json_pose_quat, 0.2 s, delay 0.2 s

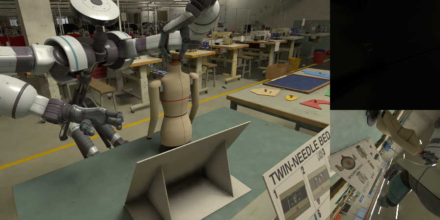R 601 -421 264, 91 -42 3, 42 91 0, 71, tips 22 12 153, 30 103 154, 6 103 154. L 659 -55 455, 0 0 -100, 91 41 -1, 24, tips 21 -36 153, 30 -81 155, 5 -78 153. Base. Camera 1141 -865 593, -52 77 -38, 84 54 -3
{"right": {"position": [0.601, -0.421, 0.264], "rotation": [0.702, 0.149, 0.679, -0.154], "gripper": 0.071, "thumb": [0.022, 0.012, 0.153], "index": [0.030, 0.103, 0.154], "middle": [0.006, 0.103, 0.154]}, "left": {"position": [0.659, -0.055, 0.455], "rotation": [0.001, -0.541, -0.841, 0.002], "gripper": 0.024, "thumb": [0.021, -0.036, 0.153], "index": [0.030, -0.081, 0.155], "middle": [0.005, -0.078, 0.153]}, "base": [0.000, 0.000, 0.000]}

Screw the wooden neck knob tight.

{"right": {"position": [0.601, -0.422, 0.264], "index": [0.030, 0.104, 0.154]}, "left": {"position": [0.660, -0.055, 0.454], "rotation": [-0.002, -0.522, -0.853, -0.001], "gripper": 0.026, "thumb": [0.021, -0.035, 0.153], "index": [0.030, -0.083, 0.155], "middle": [0.005, -0.079, 0.153]}}
